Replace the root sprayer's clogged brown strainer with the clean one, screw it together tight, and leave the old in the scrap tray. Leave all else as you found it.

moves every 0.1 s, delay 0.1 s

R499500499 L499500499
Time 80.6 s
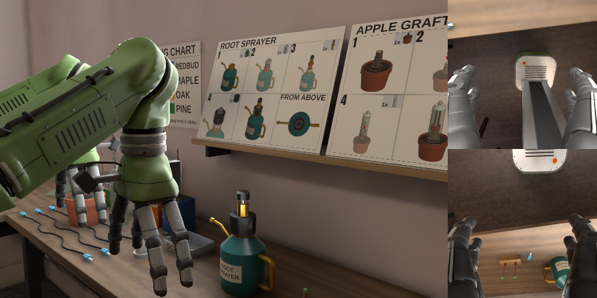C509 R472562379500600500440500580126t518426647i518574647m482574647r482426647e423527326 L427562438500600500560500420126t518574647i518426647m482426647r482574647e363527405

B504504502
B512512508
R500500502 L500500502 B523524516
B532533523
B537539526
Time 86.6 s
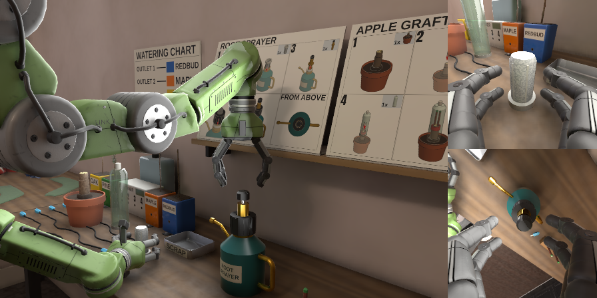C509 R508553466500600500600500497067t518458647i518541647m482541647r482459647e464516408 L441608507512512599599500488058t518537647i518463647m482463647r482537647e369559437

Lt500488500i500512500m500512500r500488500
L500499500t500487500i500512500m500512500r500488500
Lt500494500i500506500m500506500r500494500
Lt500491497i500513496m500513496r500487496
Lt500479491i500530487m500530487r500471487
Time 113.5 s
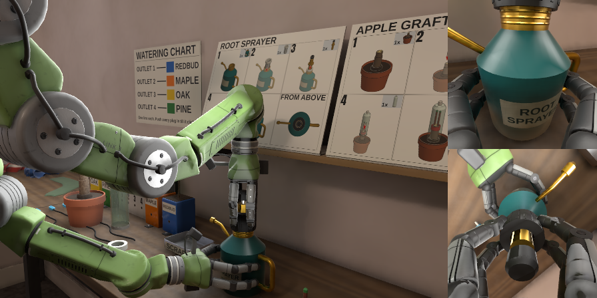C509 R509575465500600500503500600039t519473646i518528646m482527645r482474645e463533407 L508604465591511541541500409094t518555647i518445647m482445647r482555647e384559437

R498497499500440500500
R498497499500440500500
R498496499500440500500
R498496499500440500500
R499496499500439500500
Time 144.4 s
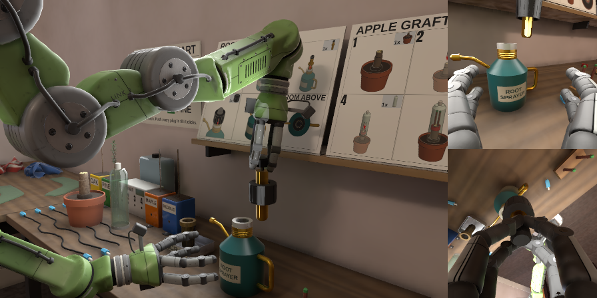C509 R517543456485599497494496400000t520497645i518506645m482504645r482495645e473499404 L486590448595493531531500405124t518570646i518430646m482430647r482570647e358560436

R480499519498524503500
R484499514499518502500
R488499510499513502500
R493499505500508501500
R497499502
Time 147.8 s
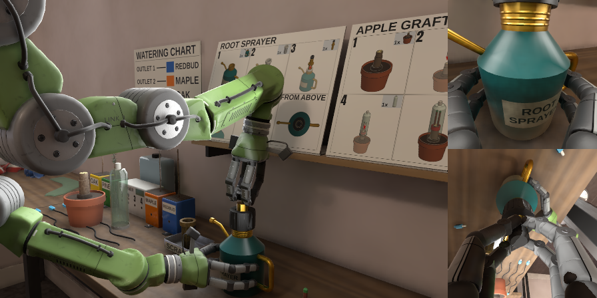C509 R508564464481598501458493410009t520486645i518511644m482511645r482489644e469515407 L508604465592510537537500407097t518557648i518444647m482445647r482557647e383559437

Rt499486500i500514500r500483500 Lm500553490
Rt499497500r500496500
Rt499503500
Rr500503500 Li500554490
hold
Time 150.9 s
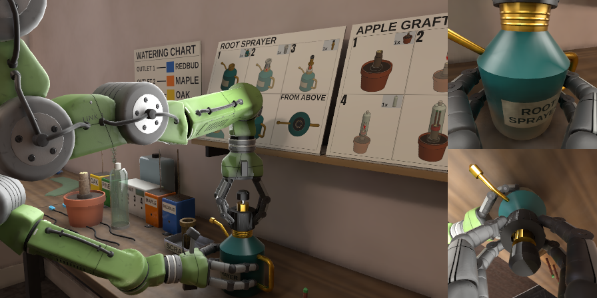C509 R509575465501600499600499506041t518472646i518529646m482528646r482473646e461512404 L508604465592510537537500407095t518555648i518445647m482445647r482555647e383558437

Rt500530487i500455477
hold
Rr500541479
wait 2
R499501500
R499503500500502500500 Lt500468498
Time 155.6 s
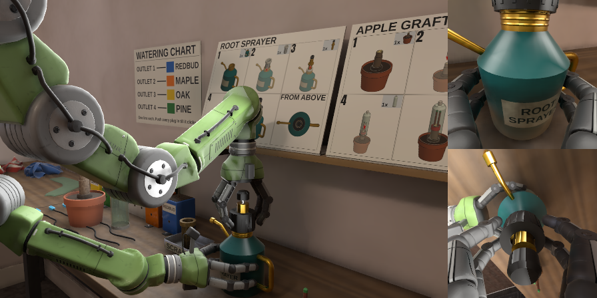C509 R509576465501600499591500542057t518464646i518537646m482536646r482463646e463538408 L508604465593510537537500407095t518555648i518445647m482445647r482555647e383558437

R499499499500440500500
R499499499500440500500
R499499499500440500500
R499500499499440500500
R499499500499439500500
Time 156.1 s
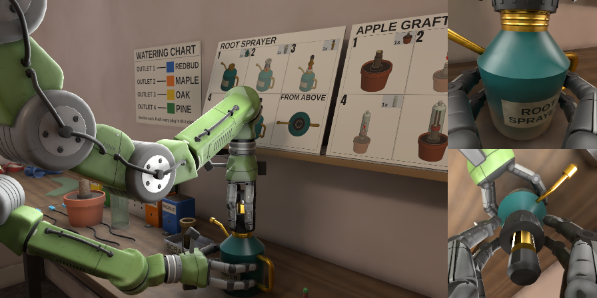C509 R509576465501600500503500600059t518463647i518537646m482538647r482462646e463536407 L508604465593510537537500407095t518555648i518445647m482445647r482555647e383558437

R498499500500439501500
R499499500500440500500
R499499499500440500500
R499499499500440500500
R499499499500440500500
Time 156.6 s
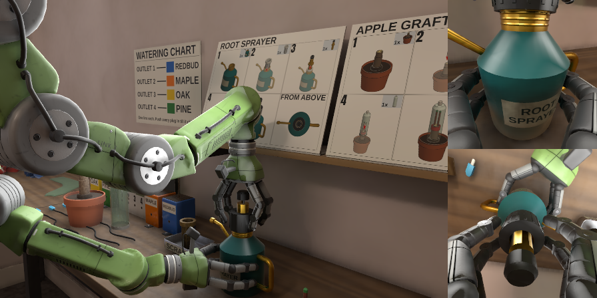C509 R509576465500600500412500547059t518463647i518537646m482537647r482462646e462532406 L508604465593510537537500407095t518555648i518445647m482445647r482555647e383558437

R499500499500440500500e499488499 Le501501500
R499499500500440500500
R499499499500440500500
R499499499500440500500
R499499499500440500500
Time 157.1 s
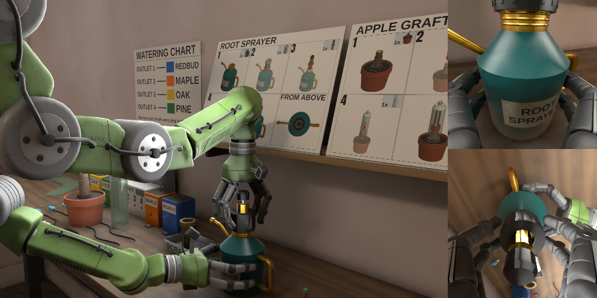C509 R509576465500600500419500442059t518463647i518537646m482537647r482462646e462527405 L508604465592510537537500407095t518555648i518445647m482445647r482555647e383559437

R499499499500439500500
R498499500500439500500
R499499500500440500500
R499499499500440500500
R499499499500440500500
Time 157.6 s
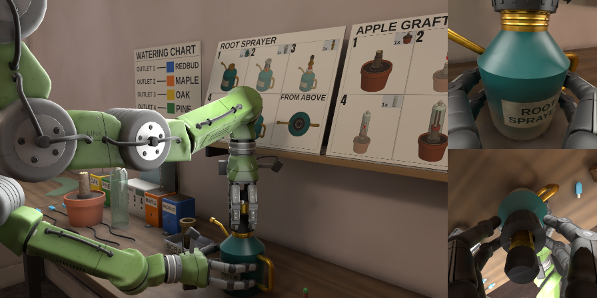C509 R508576465500600499516499401059t518463647i518537646m482537647r482462646e461522405 L508604465592510537537500407095t518555648i518445647m482445647r482555647e383559437

R499499499500440500500 Lt501470498i500555489r500444489
R499499499500440500500
R499499499500442500500
R499499499500447501500
R499499499500462500500
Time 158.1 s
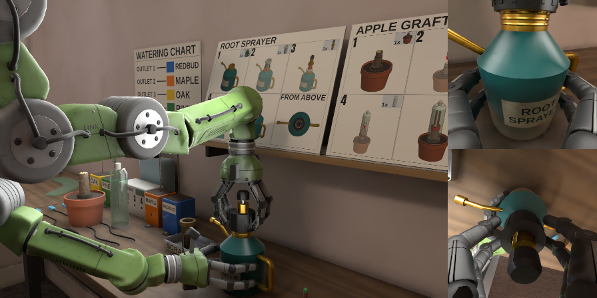C509 R508576465501600500595499469059t518463647i518537646m482537647r482462646e461518404 L508604465592510537537500407095t519555647i518445647m482445647r482555647e383559437

R499499500500480500500t500503500i500498501m500497500r500503501e501491501
R499500500500492500500t500508500i500492501m500491500r500508501
Rt500512500i500488500m500488499r500512500
Rt500512500i500488500m500487500r500512500
Rt500502499i500496499m500495499r500504499
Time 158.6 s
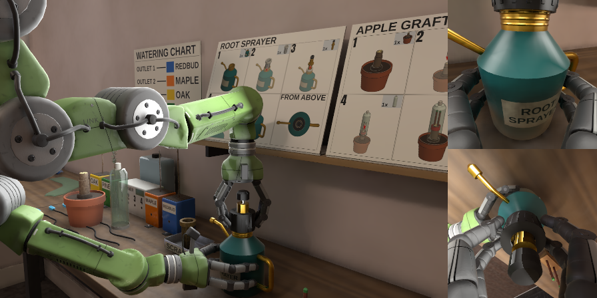C509 R509576465501600499600500507046t518469647i518532647m482532647r482468647e461514404 L508604465592510537537500407094t519555647i518445647m482445647r482555647e383558437

Rt500513495i500478493m500477493r500520494
Rt500526489i500461483m500460482r500537484
Rt500532485i500454476m500453475r500545477
Rt500531486i500456477m500455476
Rm500456477
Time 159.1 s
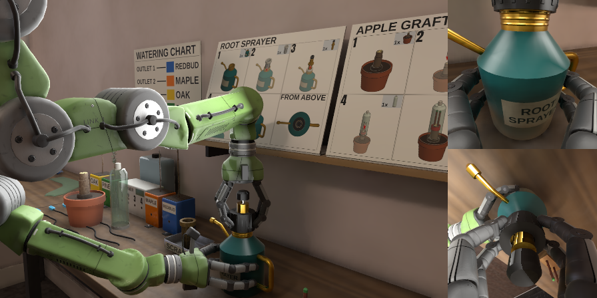C509 R509577465501600499600500507039t519473646i518528646m482528646r482472646e461515404 L508604465592510537537500407094t519555647i518445647m482445647r482555647e383558437

hold
hold
R498497499500512500500
R498497499500527500500
R499498500500542500500
R499498500500554500500
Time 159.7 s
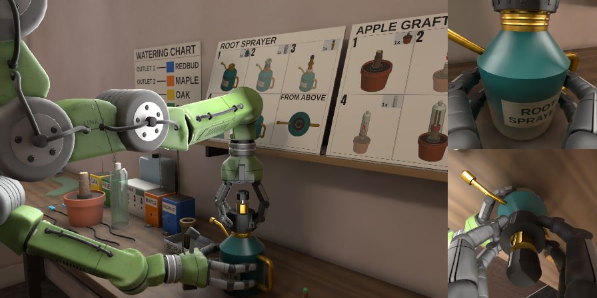C509 R509577465500600499599499488038t520474645i518528646m482528646r482472646e461515404 L508604465593510536537500407094t519555647i518445647m482445647r482555647e383558437

R499497499501559499500
R499498499501560499500
R499498500500561499500
R499498500500561500500
R499498499500560500500
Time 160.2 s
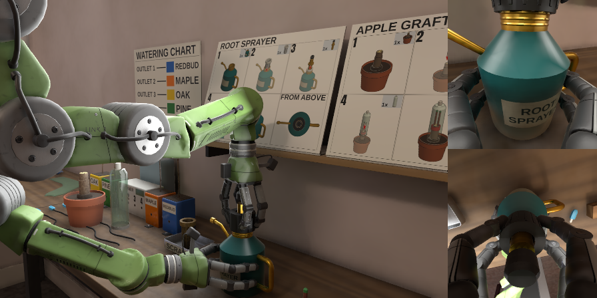C509 R509577465500600499539499408038t520474645i518528646m482527646r482472646e461521404 L508604465593510536537500407094t519555647i518445647m482445647r482555647e383558437

R499498499500560499500
R498498499500560499500
R498498499500561499500
R498498499500561500500e501505502
R499498499500560500500
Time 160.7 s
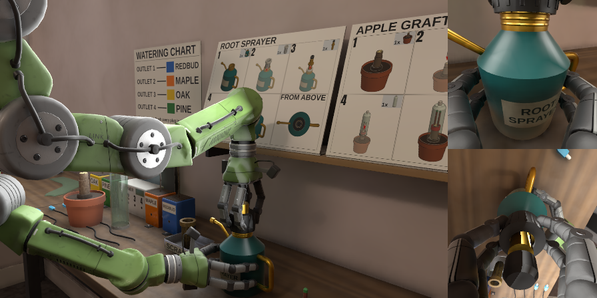C509 R509577465500600500435500424038t520474645i518528646m482527646r482472646e461526405 L508604465593510536537500407095t519556647i518445647m482446647r482555647e383558437

R499498499500560499500
R498498500500560499500t498529487i501457477m501456477r501543478
R498498500500561500500i501457477m501456477r501543478
R498498499500561500500i501457477m501457477r501543478
R498498499500560500500i501457478m501456477r501543478
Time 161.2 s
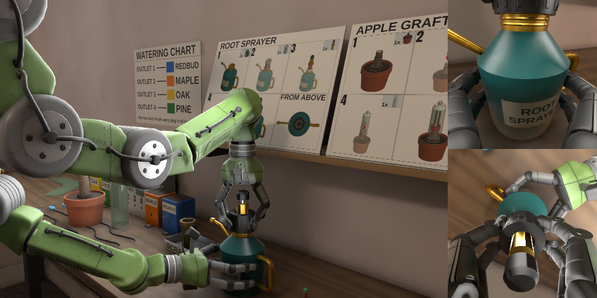C509 R509577465500600500403500524038t520474645i518527646m482527646r482472646e462530405 L508604465593510536537500407094t519556647i518445647m482446647r482555647e383558437

R498498500500560500500i501457478m501456477r501543478
R498498500500560500500i502457478m502456477r502543478
R498498500500560500500i502457478m502456477r502543478
R498498500500561500500i502457478m502456477r502543478
R499498500500561500500i502457478m502456477r502543478
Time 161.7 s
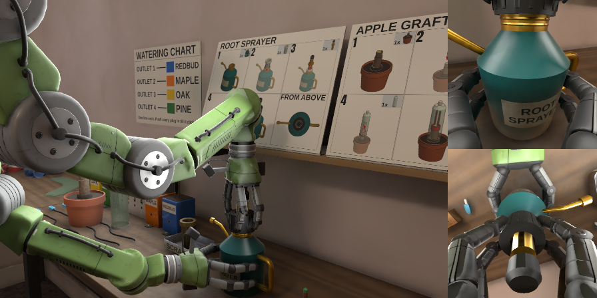C509 R509577465501600500478500598038t519474645i518527646m482527646r482472646e462534406 L508604465593510536537500407094t519555647i518445647m482445647r482555647e383558437

R499498500500560500500i502457478m502456477r502543478
R498498500500560500500i502457478m502456477r502543478
R498498500500560500500i502457478m502456477r502543478
R499498500500560500500i502457478m502456477r502543478
R499498500500559500500i502457478m502456477r502543478
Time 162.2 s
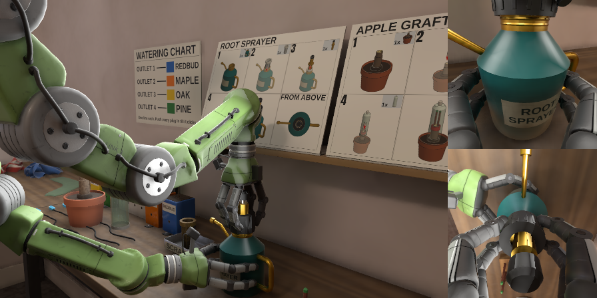C509 R509578465501600499578500563038t519474645i518528646m482527646r482472646e463537407 L508604465593510536537500407094t519555647i518445647m482445647r482555647e383558437

R498498500500554500500t499523492i502466486m502465485r502534486
R498498500500539499500t500508498i501487497m501487497r501513497
R499498500500522499500t500499500i500500501m500500501r500499500
Rt500499500i500501500m500501500r500499500
R499498500500498500500t500498500i500501500m500501500r500499500
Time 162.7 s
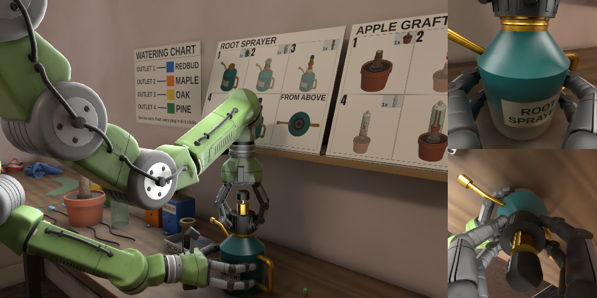C509 R509578465501600499599499487041t520473646i518529646m482529647r482471646e463539408 L508604465593511536537500407094t519555647i518445647m482445647r482555647e383558437

R498499500500486501500t500498500i500501499m500501499r500499500
R498499499500474501500t499494500i500505499m500505499r500495500
R499499499500458500500t499492501i500507500m500507500r500493500
R499500499500446500500m500507500r500494500
R499499499500441500500m500504500 Lt499470498i501556489m501554490r501443489
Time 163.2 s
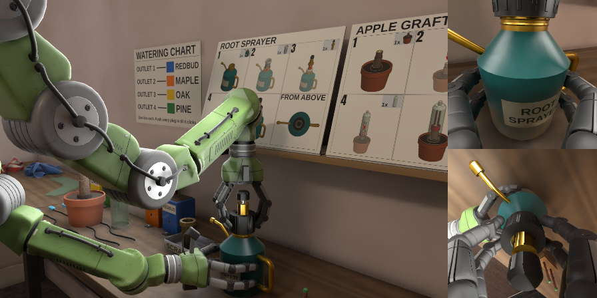C509 R509577465500600499598500522052t519466646i518534646m482534646r482466646e463539408 L508604465593510537537500407094t519556647i518445647m482445647r482555647e383558437

R498499498500440500500m500501500
R499499499500439500500
R499500499500439500500
R499499499499440500500
R499499499499440500500
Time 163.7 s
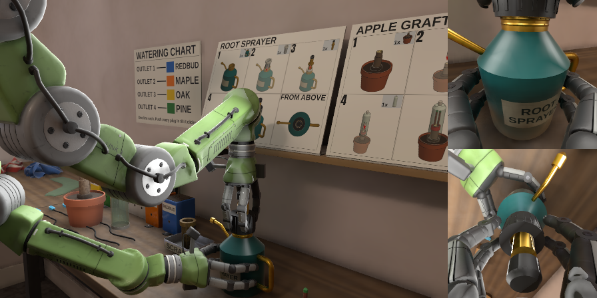C509 R509577465501600500524500597059t519463647i518537646m482538646r482463646e463537407 L508604465592510537537500407094t518556647i518445647m482446647r482555647e383558437

R499499500500440500500
R499500499500440501500
R499499499500440500500
R499499499500440500500
R499499500500440500500
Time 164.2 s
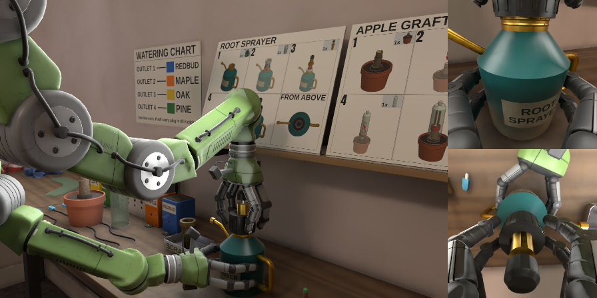C509 R508577465500600500424500565059t519463647i518537646m482538646r482463646e462534406 L508604465592511537537500407094t518556647i518445647m482446647r482555647e383558437

R499499499499440500500
R499499499500439500500
R499499500500439500500
R499499500500440500500
R499498500500440500500
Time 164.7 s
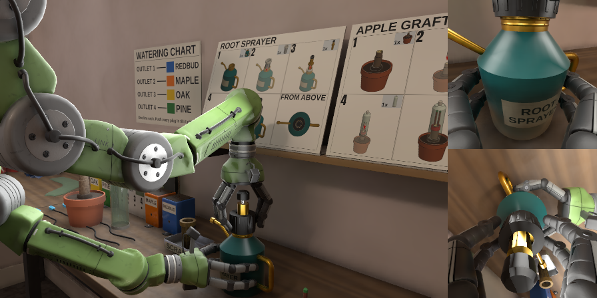C509 R509577465500600500408500461059t519463647i518537646m482538646r482463646e462531405 L508604465592510537537500407094t518556647i518445647m482446647r482555647e383558437

R499499499500440500500
R499499499500440500500
R499499500500440500500
R499499499500440500500
R499499499500440500500
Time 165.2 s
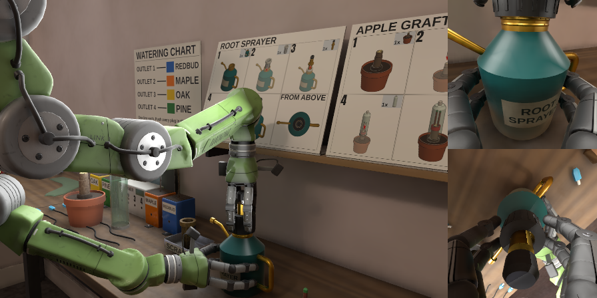C509 R509577465500600499494499400059t519463647i518537646m482538646r482463646e461526405 L508604465592511537537500407094t518556647i518445647m482446647r482555647e383558437

R499499499500440500500
R499499500500440500500
R499500500500440501500
R499499499500443500500
R499499499500450500500
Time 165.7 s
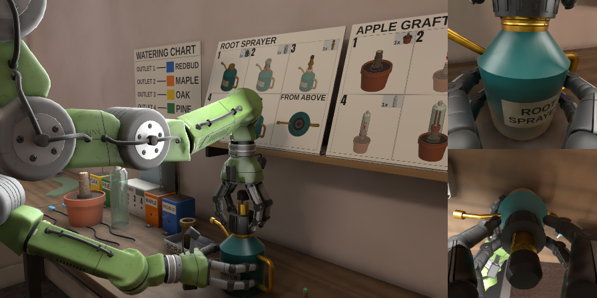C509 R509577465500600499587499450059t519463647i518537646m482538646r482463646e461522405 L508604465592511537537500407094t518556647i518445647m482446647r482555647e383558437

R499499499500467500500
R500499500500484500500t500503500i500497500m500497500r500503500
Rt500508500i500492500m500492500r500508500
Rt500512500i500488500m500488500r500512500
Rt500512500i500488500m500488500r500512500
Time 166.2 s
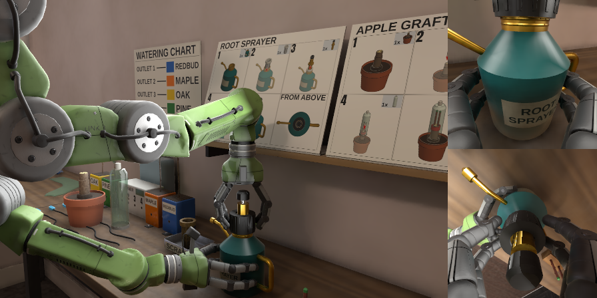C509 R509577465501600499600499500054t519466647i518535647m482536646r482465646e461519404 L508604465592511537537500407094t518556647i518445647m482446647r482555647e383558437

Rt500503499i500496499m500496499r500504499
Rt500514495i500479493m500479493r500520494
Rt500527489i500462483m500462484r500536484
Rt499533485i500455476m500455477r500544477
Rr500543478
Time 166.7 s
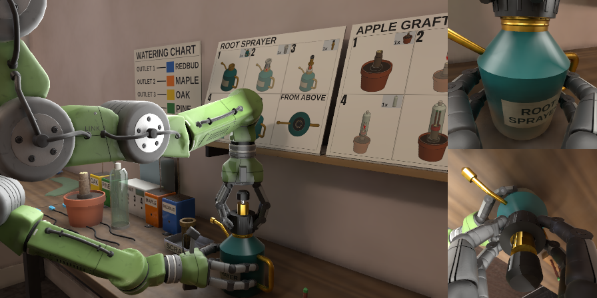C509 R509578465500600499600500500039t519473646i518527646m482528646r482473646e461520404 L508604465592511537537500407094t518556647i518445647m482446647r482555647e383558437

Ri500457478
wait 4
R499497500
hold
hold
R499497499500507500500
R499497499500516500500
R499497500500531500500
R499497500500544499500
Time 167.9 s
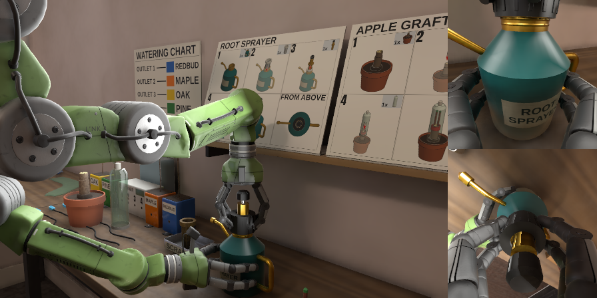C509 R509578465500600499599500489038t519473646i518527646m482528646r482473645e461520404 L508604465593511536537500407094t518556647i518445647m482446647r482555647e383558437

R499497500501553499500
R499497500501558499500
R498497499500560500500
R498497500500560500500
R499497500500561499500
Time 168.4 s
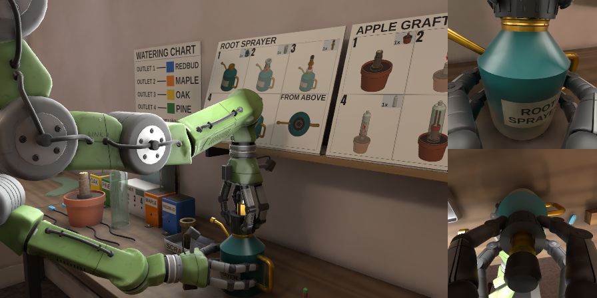C509 R509578465500600499548499412038t519473646i518527646m482528646r482473645e461524405 L508604465593511536537500407094t518556647i518445647m482446647r482555647e383558437

R499497500500561499500
R499497500500560499500
R498497499500560499500
R498497499500560499500
R499497500500561500500
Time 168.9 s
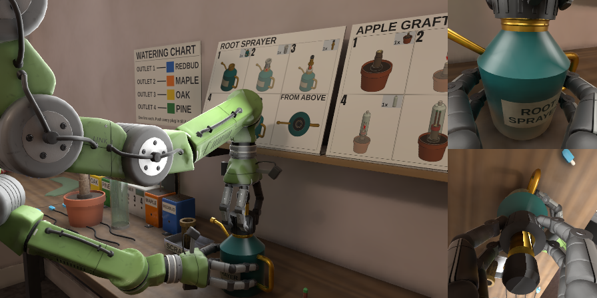C509 R509578465500600499443500418038t519473646i518527646m482528646r482473645e462529405 L508604465593511536537500407094t518556647i518445647m482446647r482555647e383558437

R499498500500561500500
R499497500500560499500
R498497500500560499500
R498497500500560500500
R499497500500561500500
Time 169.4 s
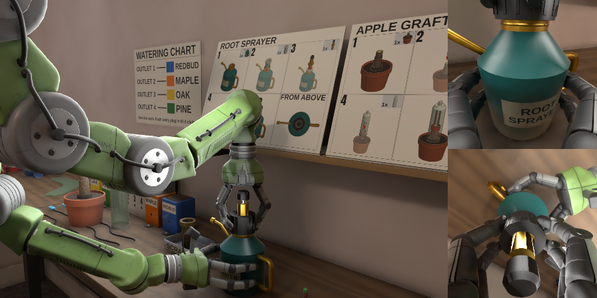C509 R509578465500600500401500515038t519473646i518527646m482528646r482473645e462533406 L508604465593511536537500407094t518556647i518445647m482446647r482555647e383558437

R499498500500560499500
R499497500500560499500
R498497499500561500500
R499498500500561500500
R499498500500560500500
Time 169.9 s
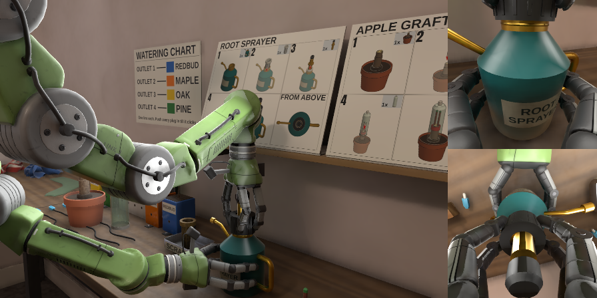C509 R509578465501600500469500595038t519473646i518527646m482528646r482473645e463537406 L508604465593511536537500407094t518556647i518445647m482446647r482555647e383558437

R498497500500560500500
R498497500500561500500
R499498500500561499500
R499498500500560499500
R498498500500558500500
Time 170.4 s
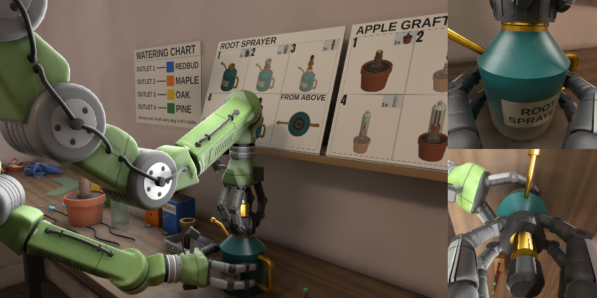C509 R509578465501600499572500570038t519473646i518527646m482528646r482473645e463539407 L508604465593511536537500407094t518556647i518445647m482445647r482555647e383558437

R499497500500555500500
R499497500500544500500
R499497499501531500500
R499497499501517500500
R498497499500508500500
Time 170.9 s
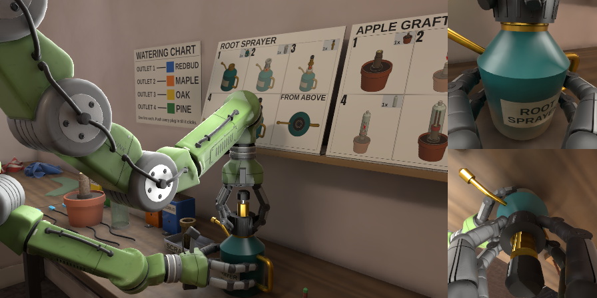C509 R509579465500600499600500492038t519473646i518527646m482529646r482474645e463540407 L508604465593511535535500407094t518555647i518445647m482445647r482555647e383558437

hold
hold
R499497500t500524491i500466486m500464485r500533486 Lt501471498m500555489
Rt500509498i500488497m500487497r500512497
Rt500499500i500501500m500500501r500500501
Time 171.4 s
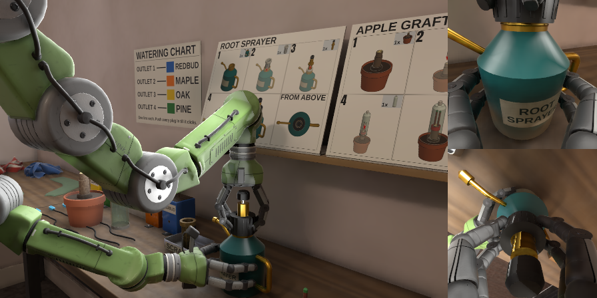C509 R509578465500600499599500489038t519473646i518527646m482529646r482473645e463540408 L508603464594511533533500406094t518555647i518445648m482445648r482555647e382558438

Rt500499500i500501500m500501500r500499500
Rt500498500i500502500m500501500r500499500
Rt500498500i500502500m500501499r500500499
Rt500494500i500506500m500504499r500496499
Rt500489500i500513500m500511500r500489500
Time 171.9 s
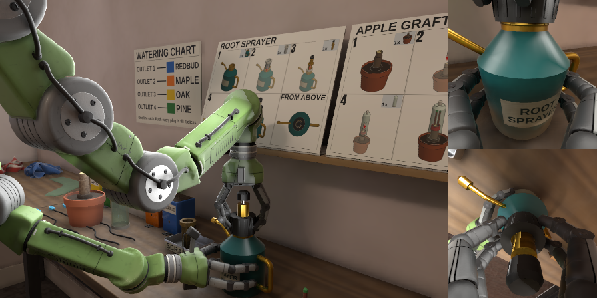C509 R509578465500600499599500486044t519470646i518530646m482533646r482469646e464540408 L508604464593511535535500407094t518556647i518445647m482446648r482555647e383558437

Rt500487500i500515500m500513500r500484500
Ri500510500m500509500r500489500
Rm500503500r500495500
hold
Lt500478501i500543495m500542495r500455496
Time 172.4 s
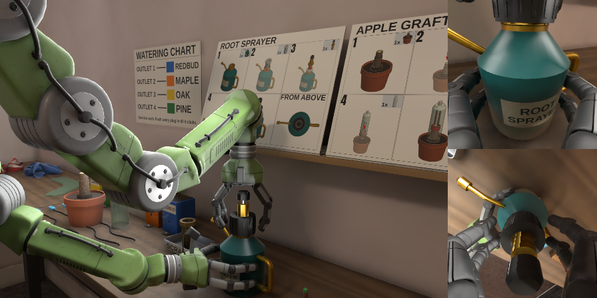C509 R509578465500600499599500485072t519456646i518544646m482544646r482455646e464540408 L508604465593511536536500407095t518556647i518445648m482446648r482556647e383558437

Rr500501500 Lt500492501i500515501m500515501r500484501
Lt500501500i500499500m500499500r500501500
Lt500501500r500501500
Lt500501500i500498500m500498500r500501500
Lt500501500i500498500m500498500r500501500
Lt500506499i500494500m500494500r500505500
Lt500511500i500488500m500488500r500512500
Lt500512500i500485499m500485499r500515500
Lr500511500
Lt500505500m500494499
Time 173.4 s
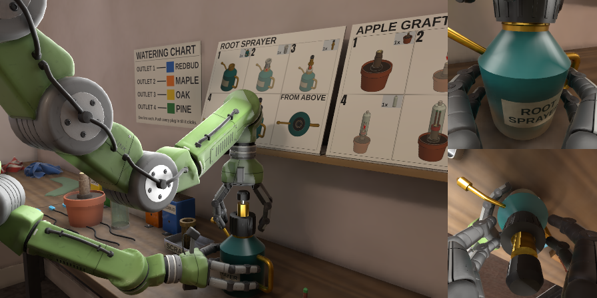C509 R509578465500600499599500485072t519456646i518544646m482544646r482456646e464540408 L508604465593510537537500407121t518569647i518432647m482432648r482570647e383558437

hold
Lr500499500
hold
R499498499
R499492500
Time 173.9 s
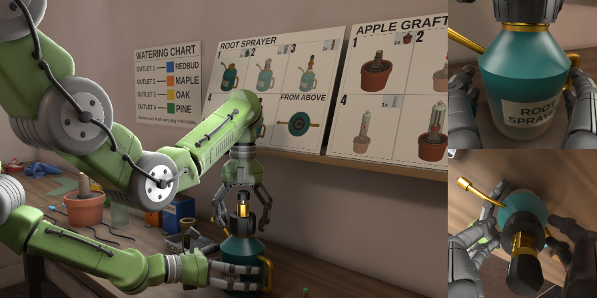C509 R509578465500600499599500485072t519456646i518544646m482544646r482456646e464540408 L508604465593510537537500407126t518574647i518426646m482426646r482574647e383558437

R499486500
R499482500500499500500 L496498499
R499480499 L494498498
R498479499500499500500 L492498496
R498477499500498500500 L491497496
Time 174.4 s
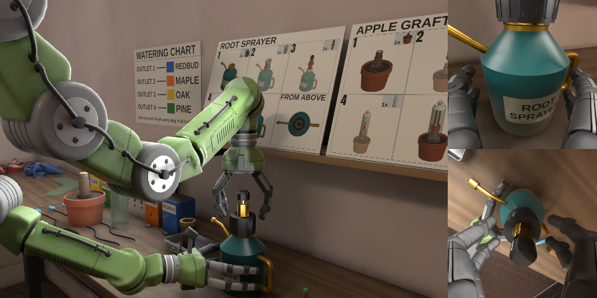C509 R509570465500600499599500486072t519456646i518544646m482544646r482456646e464536409 L507603464592511537537500407126t518574647i518426646m482426646r482574647e382558437

R498469499500497500500 L481497493
R499460498500497500500 L469495488
R504458493500497500500 L459495484
R510463487500497499500 L456494483
R518472479 L456494483
